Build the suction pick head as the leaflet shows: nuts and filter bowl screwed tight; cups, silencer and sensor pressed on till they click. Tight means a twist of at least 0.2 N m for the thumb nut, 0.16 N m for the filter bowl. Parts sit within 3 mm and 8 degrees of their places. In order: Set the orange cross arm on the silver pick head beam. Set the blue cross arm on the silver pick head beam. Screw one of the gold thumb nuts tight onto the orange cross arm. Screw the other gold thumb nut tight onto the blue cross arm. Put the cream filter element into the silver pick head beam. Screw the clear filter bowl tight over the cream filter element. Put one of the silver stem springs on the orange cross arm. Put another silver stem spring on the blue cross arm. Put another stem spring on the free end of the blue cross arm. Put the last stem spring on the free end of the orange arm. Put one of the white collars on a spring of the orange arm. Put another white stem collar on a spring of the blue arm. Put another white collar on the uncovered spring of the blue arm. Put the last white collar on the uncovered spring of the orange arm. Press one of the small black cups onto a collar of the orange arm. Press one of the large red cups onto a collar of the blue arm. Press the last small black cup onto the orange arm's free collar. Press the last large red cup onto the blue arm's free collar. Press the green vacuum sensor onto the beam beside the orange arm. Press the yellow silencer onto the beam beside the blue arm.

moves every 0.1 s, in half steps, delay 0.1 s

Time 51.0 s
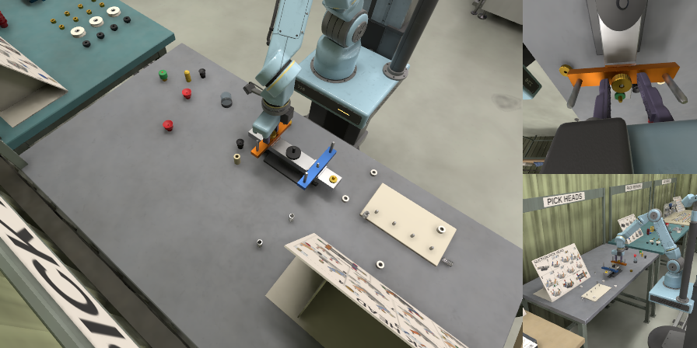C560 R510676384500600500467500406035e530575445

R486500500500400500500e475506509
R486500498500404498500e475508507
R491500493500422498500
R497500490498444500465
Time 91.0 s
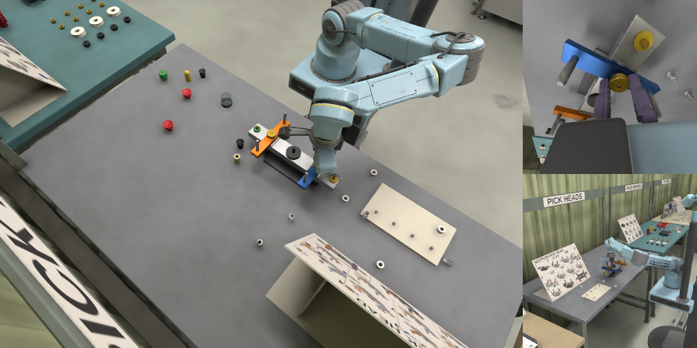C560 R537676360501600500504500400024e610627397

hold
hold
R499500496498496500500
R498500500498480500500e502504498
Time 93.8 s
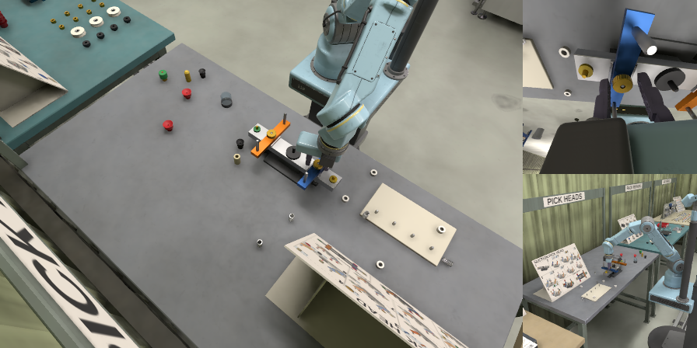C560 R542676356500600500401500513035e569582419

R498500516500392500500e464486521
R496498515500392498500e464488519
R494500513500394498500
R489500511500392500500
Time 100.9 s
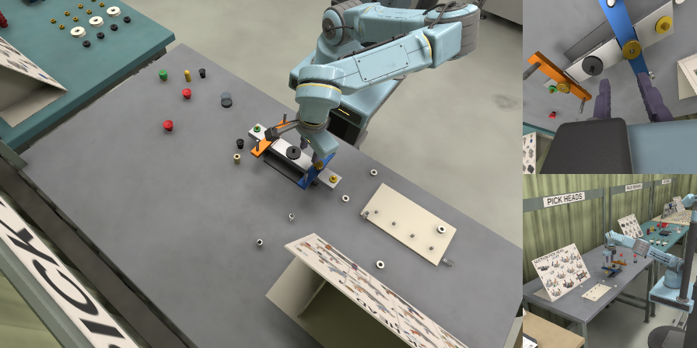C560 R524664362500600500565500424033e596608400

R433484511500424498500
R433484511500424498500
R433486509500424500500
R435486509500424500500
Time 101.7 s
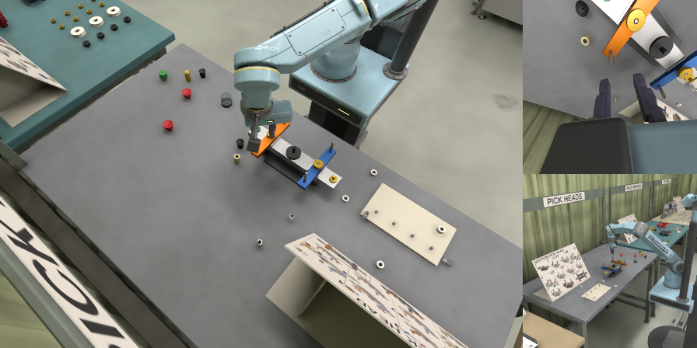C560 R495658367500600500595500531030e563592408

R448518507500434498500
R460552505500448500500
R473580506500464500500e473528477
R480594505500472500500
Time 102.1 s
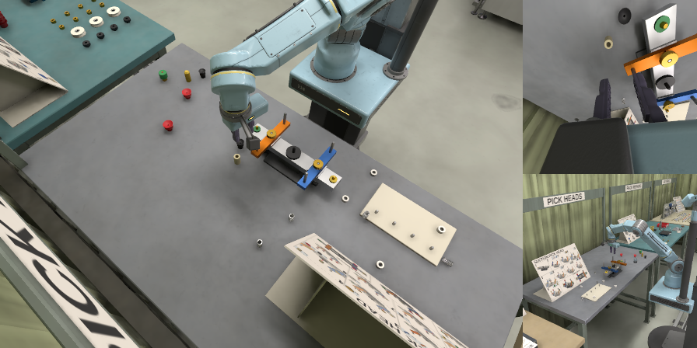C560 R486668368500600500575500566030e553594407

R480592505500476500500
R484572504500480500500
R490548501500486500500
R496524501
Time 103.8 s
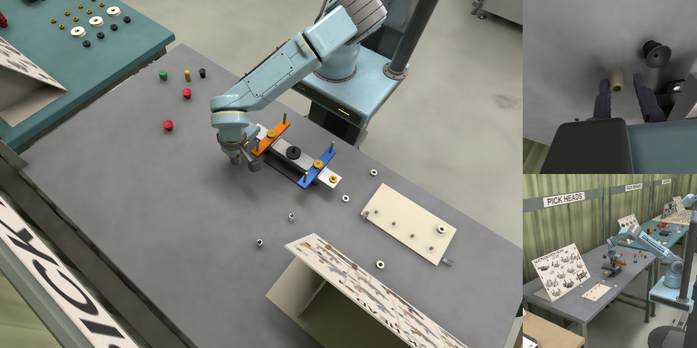C560 R484692369500600500564500577030e548603401

hold
R500500500
hold
hold
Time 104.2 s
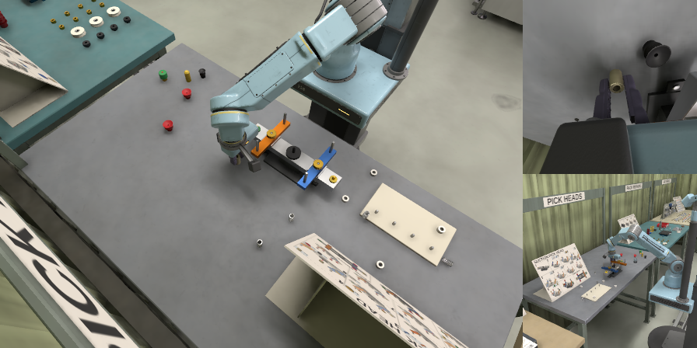C560 R484691369500600500564500577017e548603401

hold
hold
hold
R502482500500498500500
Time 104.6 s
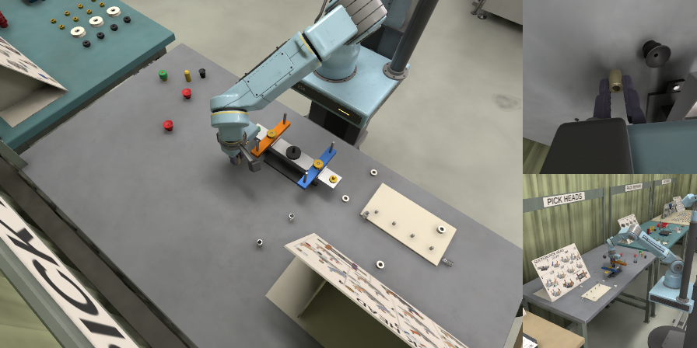C560 R484691369500600500564500577016e548603401

R506458499500494500500
R514432498500488500500
R522416497500482500500
R526406499500478500500
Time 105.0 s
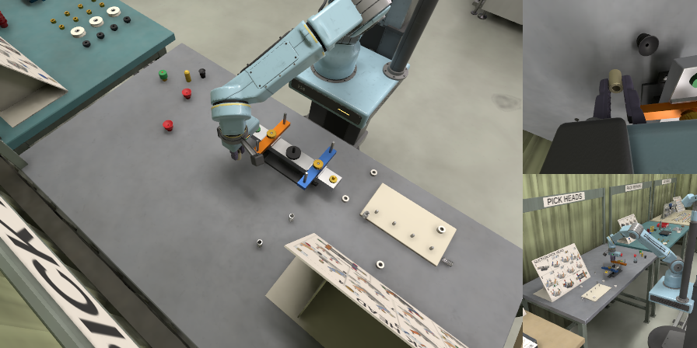C560 R486681369500600500559500581016e551595407

R528404498502474500500
R530408498502472500500
R534420496500470500500
R546452496500460500500
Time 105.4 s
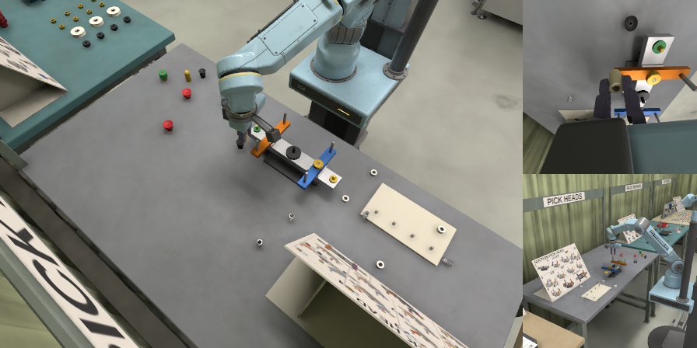C560 R493660368500600500541500591016e555585416

R560490494500448500500e529476524
R576518494502436500500
R586532495502428500500
R586538497500426498500
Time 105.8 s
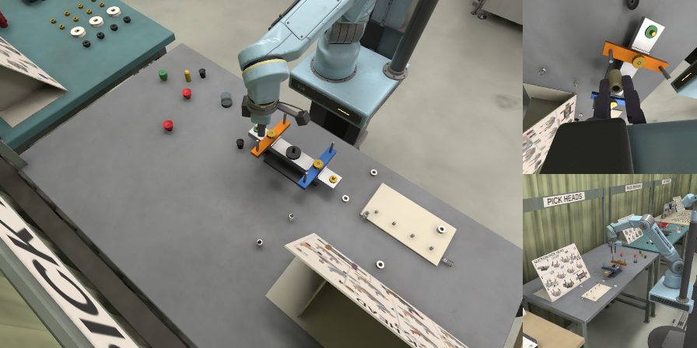C560 R507659367500600500500500600016e562580422

R582536495500430498500
R566528497500444500500
R544520498500462500500
R522510499500480500500
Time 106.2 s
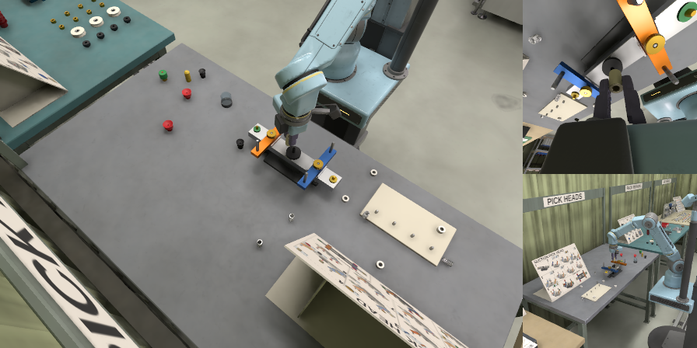C560 R523666367500600500454500589016e565578425

hold
hold
hold
R498508500
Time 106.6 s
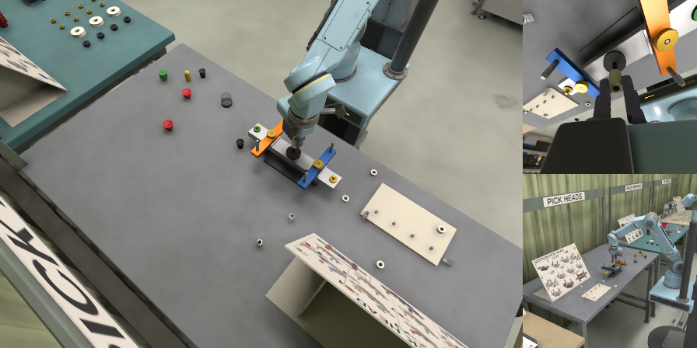C560 R524667367500600500449500586016e565577426

R498516502
R500518502
R500514500
R500516500
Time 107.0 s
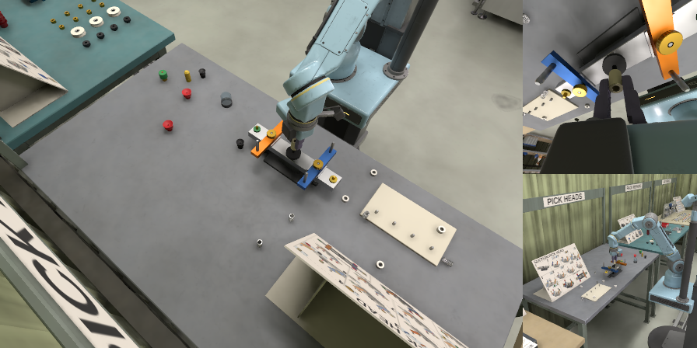C560 R524670367500600500450500586016e565578424

R500520500
R500520500
R500516500
R500510500
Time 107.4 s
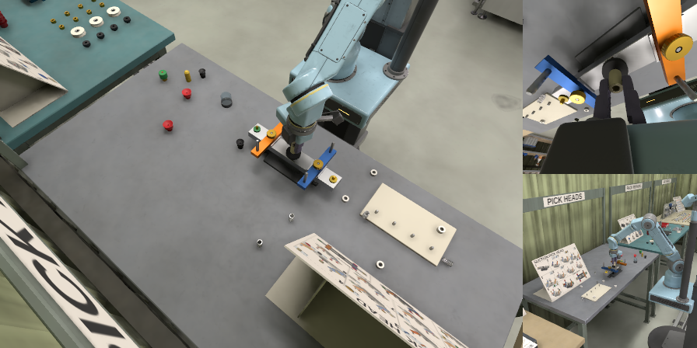C560 R524674367500600500450500586016e564580422

hold
hold
R500500498500500500512
R502502498
R502502498
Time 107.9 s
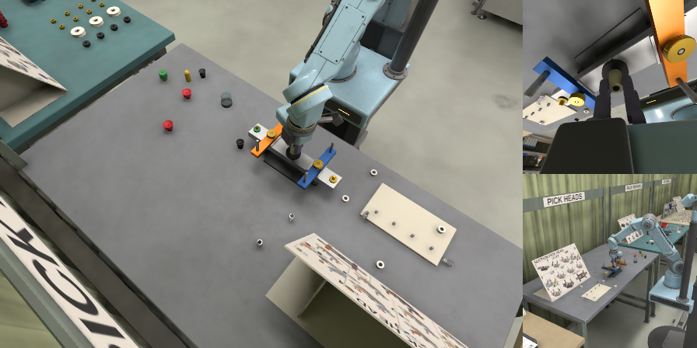C560 R524674367499600500450500586020e564580422

hold
hold
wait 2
R500478500
R500456500
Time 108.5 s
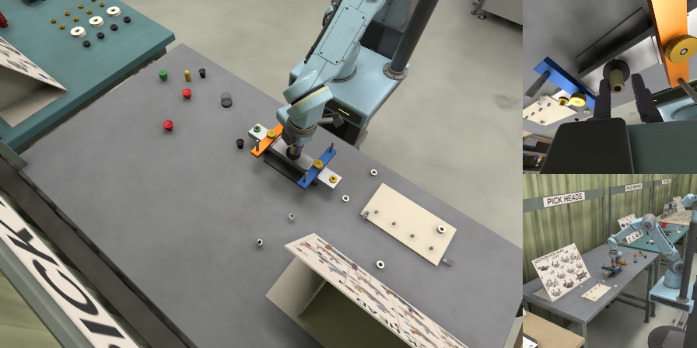C560 R525674367500600500450500586028e565579423

R500450500
R500460500
R500474500
R500490500
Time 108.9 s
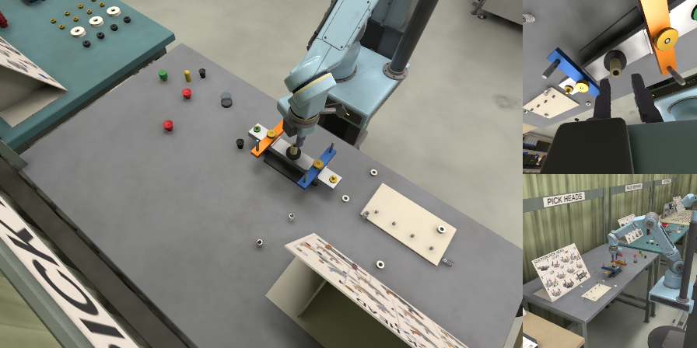C560 R525664367500600500450500586028e565576427

hold
hold
B500502500
B500509500
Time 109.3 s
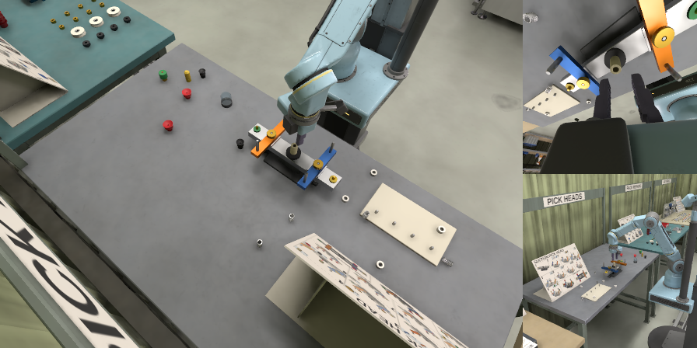C560 R525664367500600500450500586028e565577427

B500522500
B500537500
B500548500
B500553500
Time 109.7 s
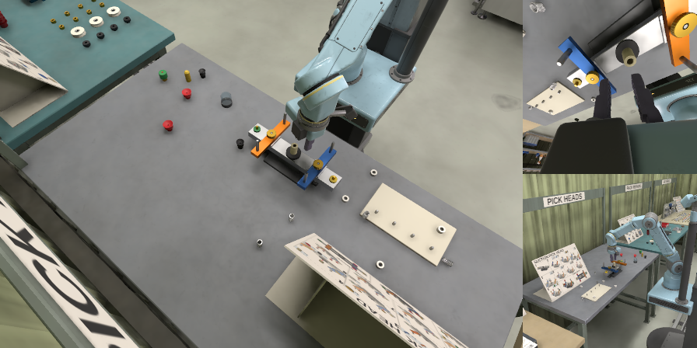C560 R534664359500600500450500586028e576577418

B500553500
B500548500
B500538500
B500524501
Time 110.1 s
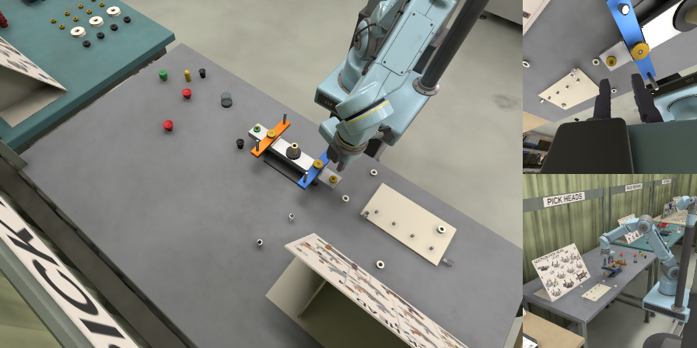C560 R551664345499600500450500586028e593577404

hold
hold
hold
hold
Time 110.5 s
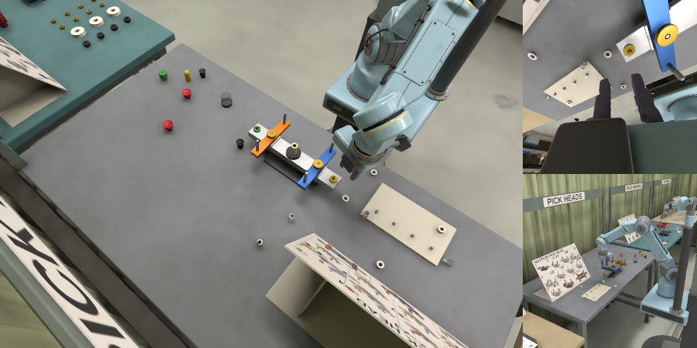C560 R554664343499600500450500586028e594577403

hold
hold
R486500516500492500500
R468498536500482500500
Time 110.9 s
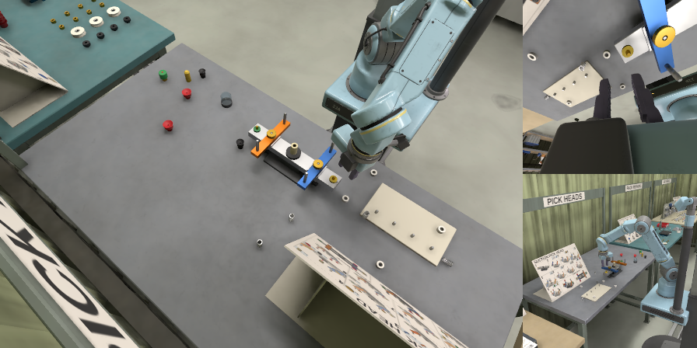C560 R554664343500600500449500586028e594576404

R449496557500472500500
R439494573500466500500
R434494579500462500500
R428494584502460500518
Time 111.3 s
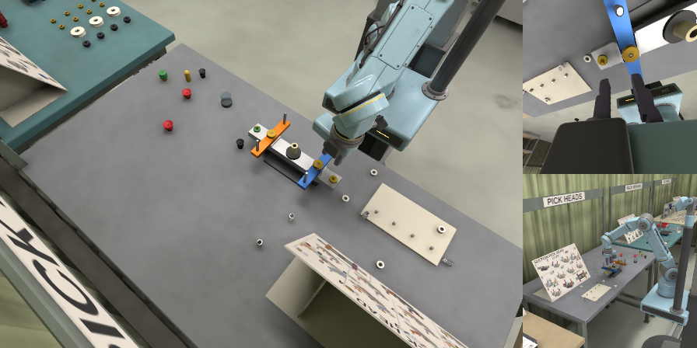C560 R542663356499600499431500573028e586572412

R428496582502460498500
R430496580500462498500
R430496582500462500500
R430496582500460500500
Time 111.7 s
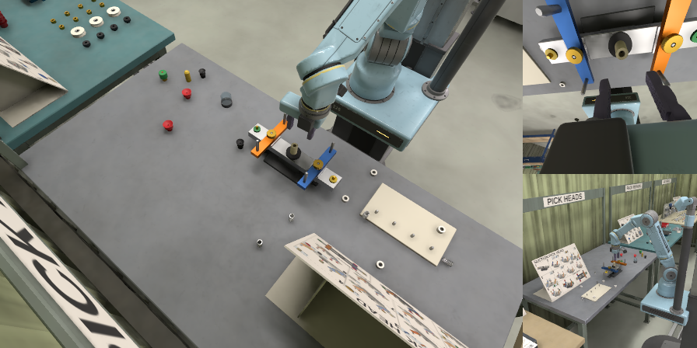C560 R527662374500600499413500549046e578569421

R430500580500460500500
R430504582500462500500e468502516
R432518580502464500500
R433532575502464500500
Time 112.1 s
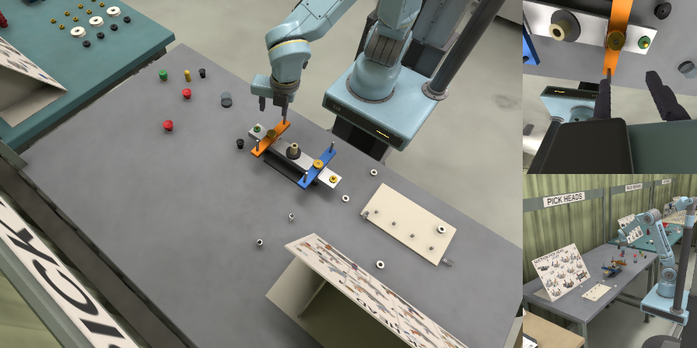C560 R511663392500600499402500521046e570570425

R431542576500464500500
R435542575498464500500
R435542573500464500500
R433540573500466502500
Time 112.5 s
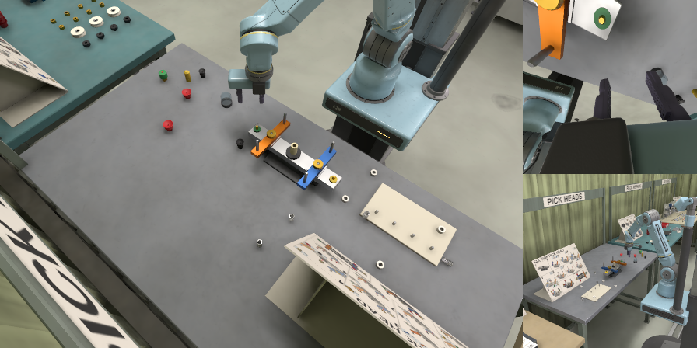C560 R497672408501600500400501494046e557574427

R433540573500466502500
R437540571500468500500
R450532553500474500500
R467522537500482500500
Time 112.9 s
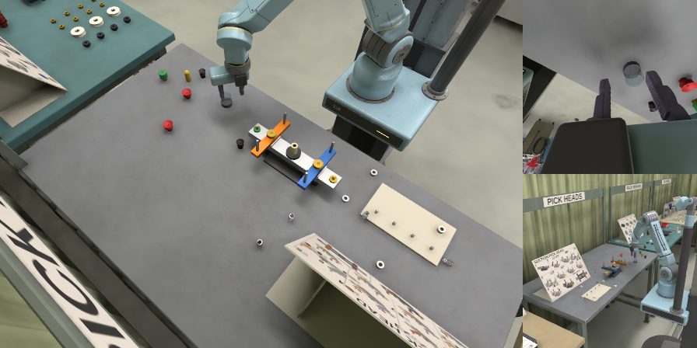C560 R482681423500600500405501470046e544579432

R484510518500490500500
hold
R500498500
hold
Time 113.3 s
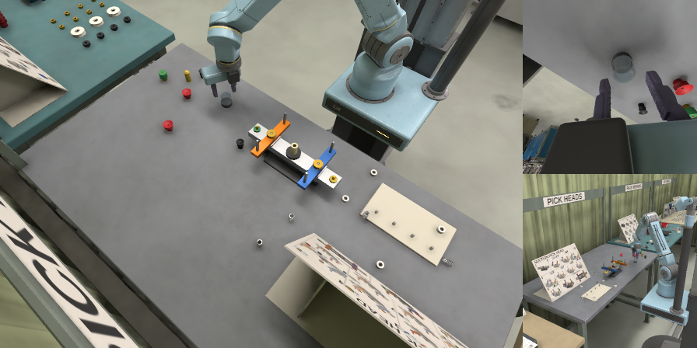C560 R479682427500600500407500463046e541580433

hold
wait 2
R498500500
hold
hold
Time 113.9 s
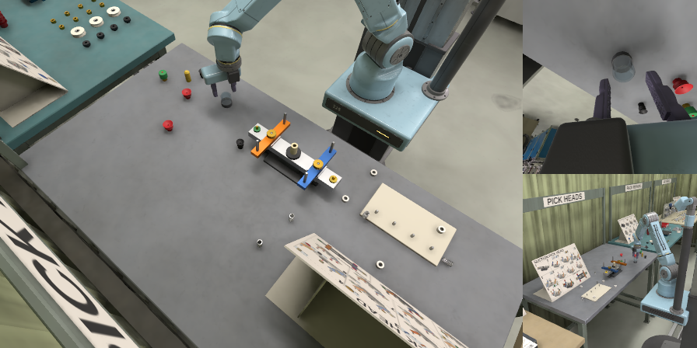C560 R479682427500600500407500464046e541580433

hold
R500520502
R498540502e480516488
R494542501e478520487
R496532499
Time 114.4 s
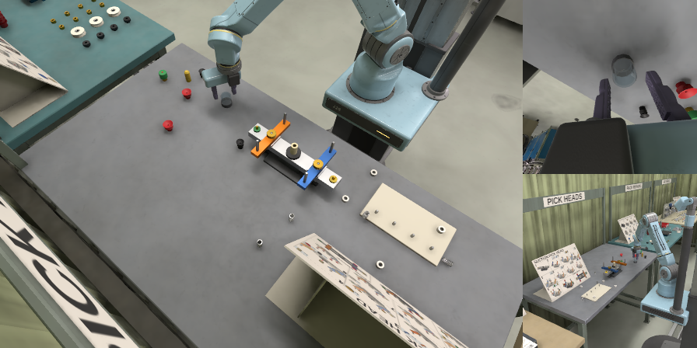C560 R478688427500600500407501464046e538583431

R498518500
hold
hold
R500500500500500500460
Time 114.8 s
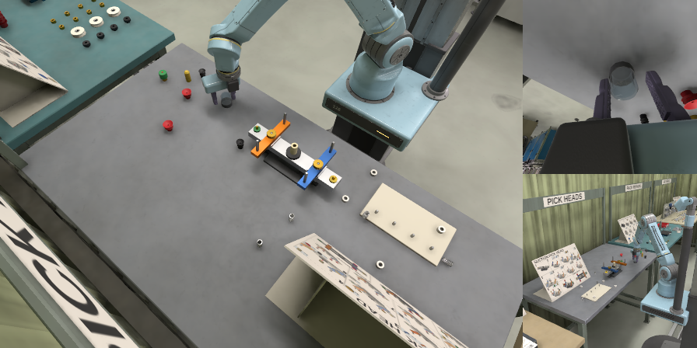C560 R478691427500600500407500464046e537584431

R500500500500500500460
R500500500500500500460
R500500500500500500466
hold
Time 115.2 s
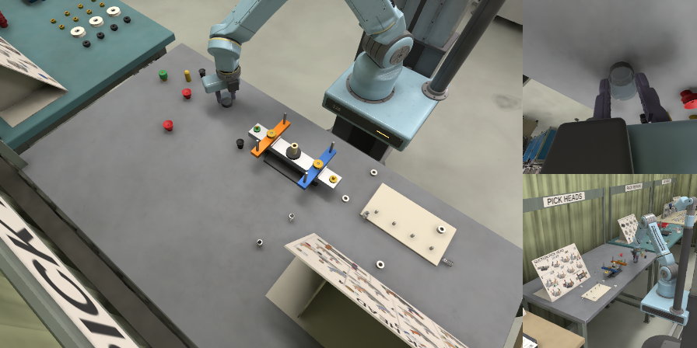C560 R478691427500600500407500464032e537584431

hold
hold
hold
R503482496500498500500
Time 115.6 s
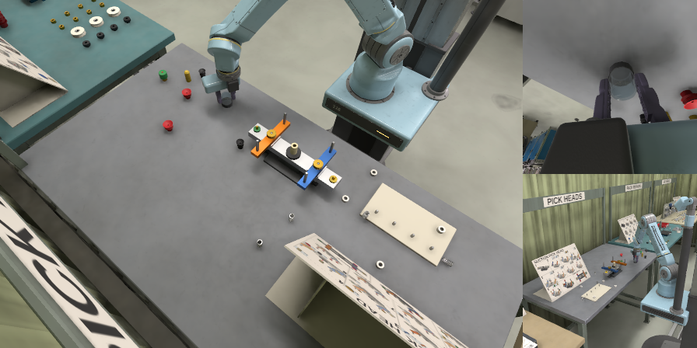C560 R478691427500600500407500464032e537584431

R509464489500492500500
R525454473500476500500
R540454454500460500500
R551456443500452500500
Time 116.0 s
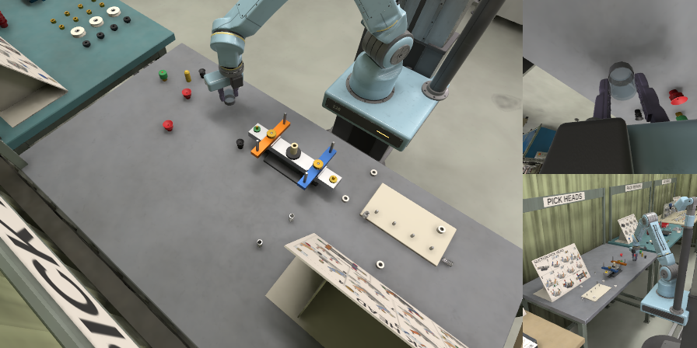C560 R483682421500600500414500448032e544579432

R554458436500448500500
R552462435500446498500
R552462437500446498500
R552460437500446500500
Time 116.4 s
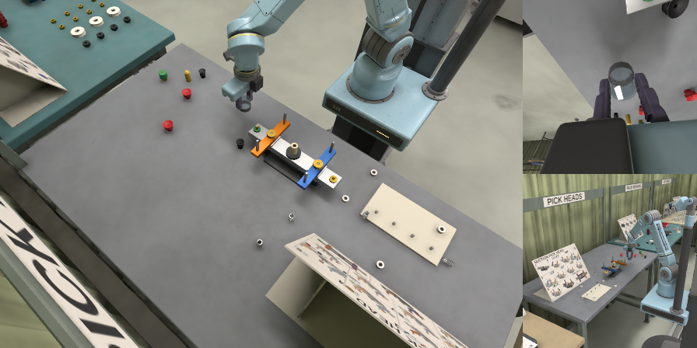C560 R495673407500600500442500419032e554573432

R552460435500448500500
R551464431500446498500
R551470431500446498500
R553476428498444498500
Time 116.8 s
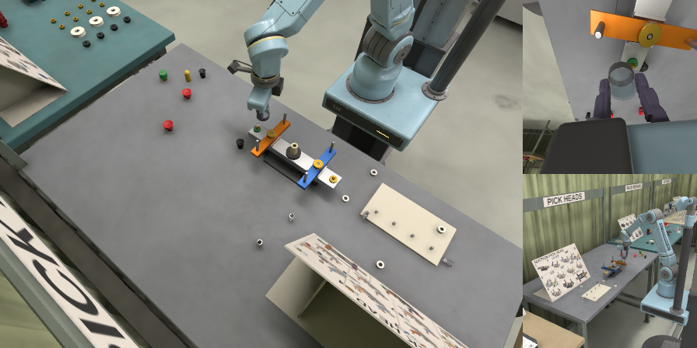C560 R507665393500600500480500402032e562570432

R555482428498444500500
R553492428500444500500e517500478
R549500431500448500500
R539508444500460498500
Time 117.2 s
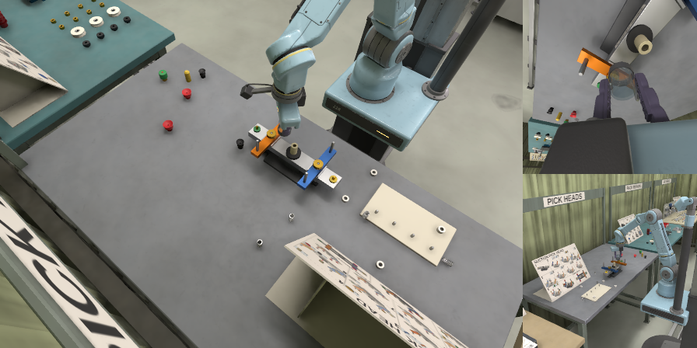C560 R519663377500600500522500402032e565570428

R526514466500474498500
R512510482500486500500
hold
hold
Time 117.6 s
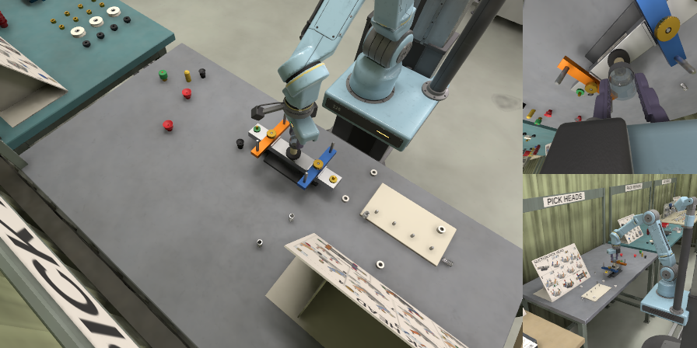C560 R522665372500600500534500406032e565571426

hold
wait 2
R498506500
R498512500
R498514500
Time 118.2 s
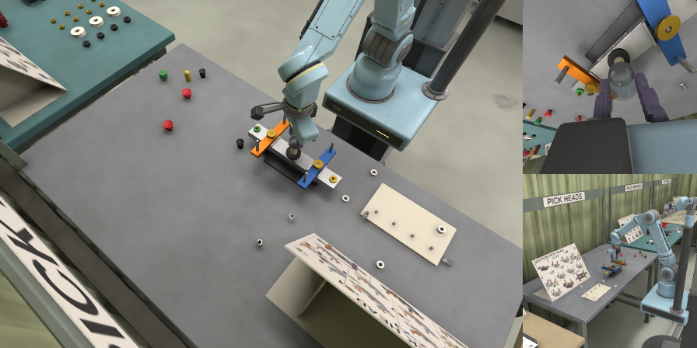C560 R522666372500600500534500406032e564571425

R500514500
R500520500
R500528500
R500524500
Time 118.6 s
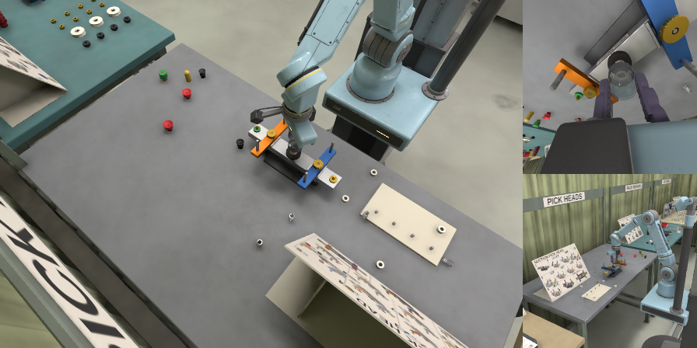C560 R521670372500600500534500406032e562573424

R500518500
hold
hold
hold
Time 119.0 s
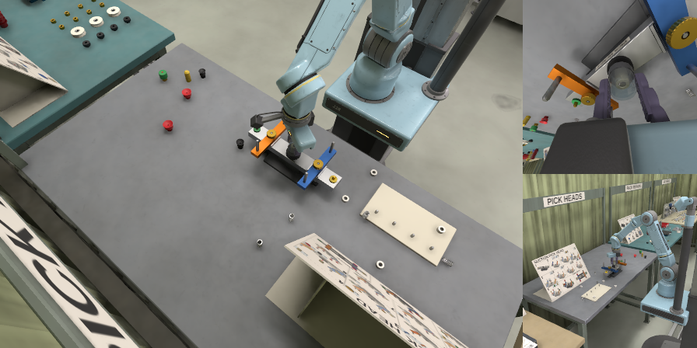C560 R521673372500600500534500406032e562573423

R504502501500520500500
R506502501500544500500
R510502501500570500500
R514502500500590500500
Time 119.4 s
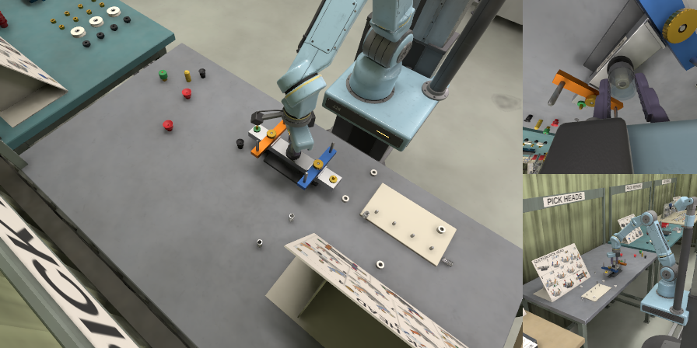C560 R522673373500600500512500401032e564573422

R514502496500602500500
R515502494500606500500
R513502490500608500500
R511502489500610500500
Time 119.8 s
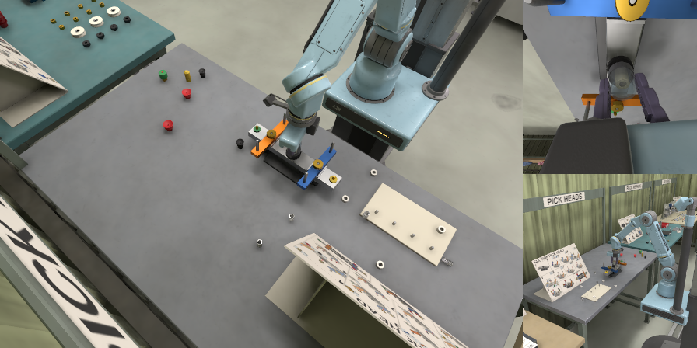C560 R525673372500600500440500420032e569572419

R508502487500610502500e528506470
R506502485500610502500
R502502484500608502500
R500502484502608502500
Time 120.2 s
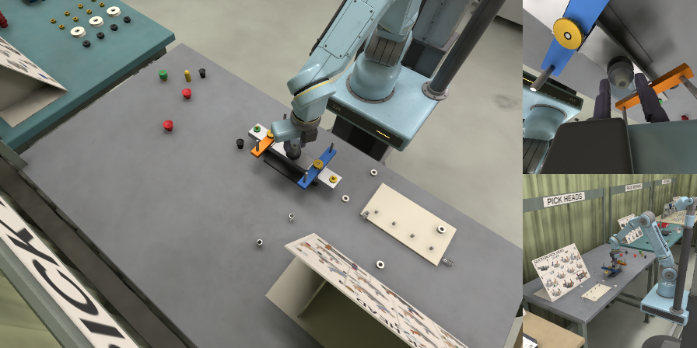C560 R527673369500600499400500490032e574574413

R496502484502608502500
R492502485500608502500
R490502487502608502500
R487502490502608502500e525520458
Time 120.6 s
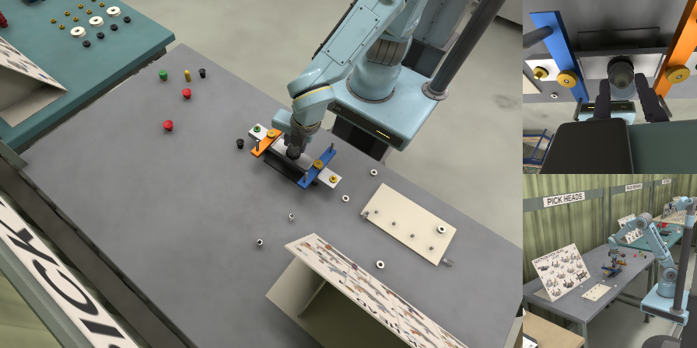C560 R526673366501600499425501567032e578576407

R485502492502606502500
R483502496502608502500
R484502498502610502500
R484502502502608502500
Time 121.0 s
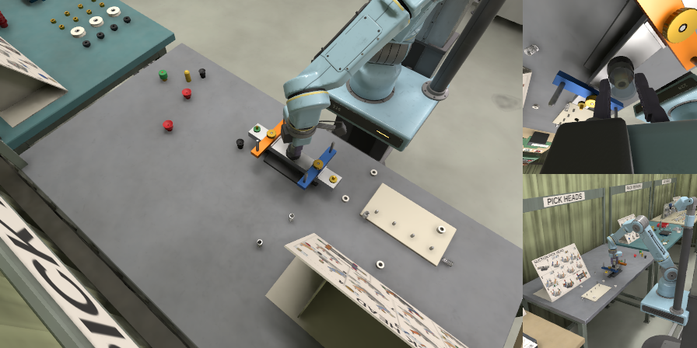C560 R523673364501600499498501600032e583580399

R485502506502608502500
R485502508502608502500e528532454
R487502512502608502500
R490502513502608502500
